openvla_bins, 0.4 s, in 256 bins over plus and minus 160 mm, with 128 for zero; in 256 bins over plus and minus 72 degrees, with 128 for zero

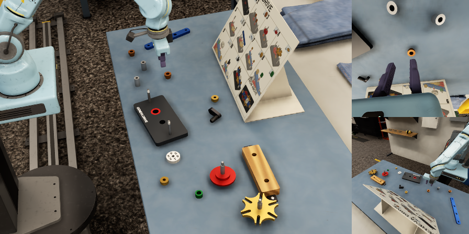R -50 -200 1709, 7 75 66, -21 -64 74, 33. Camera 1064, -7 -75 -66

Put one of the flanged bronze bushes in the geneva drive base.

137 135 145 128 128 128 117
